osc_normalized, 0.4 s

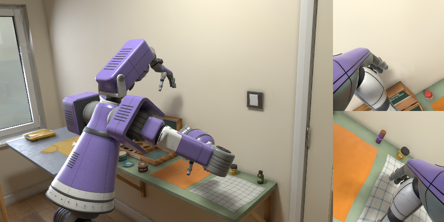R 411 -173 98, -14 1 -99, 98 -14 -14, 96, tips 15 -12 123, 21 106 124, 4 106 125, -13 107 122. L 561 153 463, 0 0 -100, -100 0 0, 96, tips 15 12 123, 21 -106 124, 4 -106 125, -13 -107 122. Base. Camera -574 -982 730, 68 69 -24, 70 -71 -6

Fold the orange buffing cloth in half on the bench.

[-0.033, 0.394, 0.003, 0.000, -0.169, 0.180, -1.00, 0.000, 0.000, 0.000, 0.000, 0.000, 0.000, 0.000, 0.000, 0.000, 0.000, 0.000, 0.000, 0.000, 0.000, 0.000, 0.000, 0.000, 0.000, -1.00, 0.000, 0.000, 0.000, 0.000, 0.000, 0.000, 0.000, 0.000, 0.000, 0.000, 0.000, 0.000, 0.000, 0.000, 0.000]
